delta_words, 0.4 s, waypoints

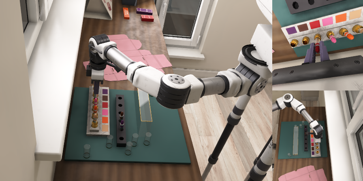R -60 810 971, -1 100 0, 8 0 -100, 13. Base. Camera 1723, 8 63 77, 99 -13 0

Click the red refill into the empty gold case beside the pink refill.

R down 20 close 13
